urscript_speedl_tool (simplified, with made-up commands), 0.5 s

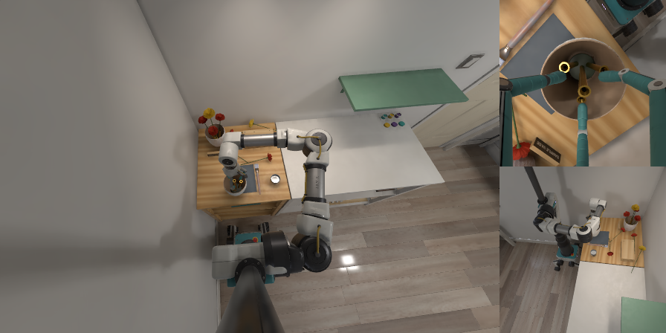R -89 903 325, 1 100 -4, -91 -1 -41, 53, tips 0 -33 199, 28 16 199, -29 16 200. Base. Camera 1853, 0 91 42, 100 0 0

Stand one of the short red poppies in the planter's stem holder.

speedl(in_tool([-0.067, -0.022, -0.152, 0.02, -0.23, 0.10]), a=5)
rq_move(177)
set_thumb([0.000, 0.000, 0.000])
set_index([0.000, 0.000, 0.000])
set_middle([0.000, 0.000, 0.000])
set_base([0.000, 0.000, 0.000])
